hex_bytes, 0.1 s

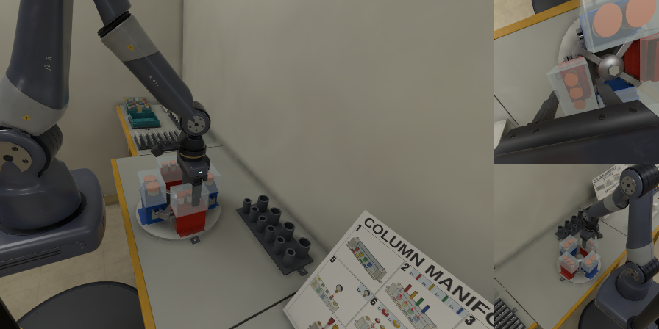R -98 432 545, 0 100 0, -51 0 86, 71. Base. Camera 1363, 7 50 86, 99 -15 0

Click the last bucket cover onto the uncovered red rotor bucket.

8008008008008008005A6800800800
